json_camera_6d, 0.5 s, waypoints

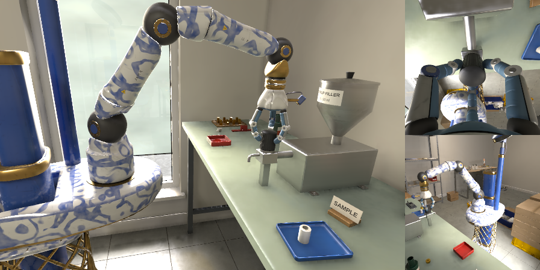R 208 4 743, -3 95 32, -38 28 -88, 44, tips 0 -29 147, 26 15 147, -27 15 147. Base. Camera 396, 2 -95 -30
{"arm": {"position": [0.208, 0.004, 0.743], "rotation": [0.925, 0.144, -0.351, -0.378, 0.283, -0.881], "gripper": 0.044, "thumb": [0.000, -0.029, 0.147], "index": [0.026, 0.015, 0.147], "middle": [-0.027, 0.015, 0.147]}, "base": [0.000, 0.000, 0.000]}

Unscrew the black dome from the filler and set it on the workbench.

{"arm": {"position": [0.207, 0.004, 0.743], "rotation": [0.853, -0.142, 0.502, 0.521, 0.283, -0.805], "gripper": 0.026, "thumb": [0.000, -0.015, 0.141], "index": [0.008, 0.004, 0.139], "middle": [-0.008, 0.005, 0.139]}, "base": [0.000, 0.000, 0.000]}
